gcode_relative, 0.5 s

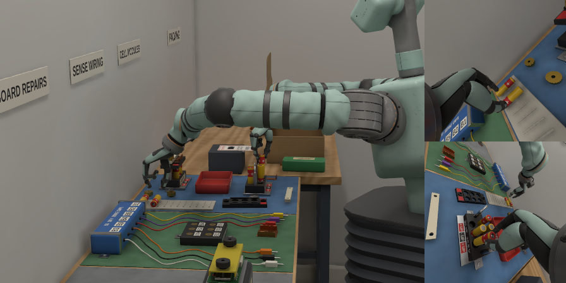R 552 -54 100, -1 0 -100, 33 94 0, 6, tips 13 26 104, 13 52 105, 6 37 53. L 686 269 64, 0 0 -100, -86 -51 0, 15, tips 12 -20 104, 13 -59 105, 6 -37 62. Base. Camera -609 1670 588, 60 -77 -21, -79 -61 -2

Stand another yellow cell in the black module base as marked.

T1 G91 G1 X2.1 Y-0.2 Z-12.8 A-0.8 B-0.3 C0.0 S0.0
T1 M100 (thumb) -1.3 -7.8 2.9
T1 M100 (index) -1.3 8.0 2.9
T1 M100 (middle) 0.0 0.0 2.1
T2 G91 G1 X9.9 Y-8.5 Z-39.1 A0.0 B0.1 C0.5 S11.1
T2 M100 (thumb) 0.9 -5.2 -1.0
T2 M100 (index) 0.0 2.9 -1.0
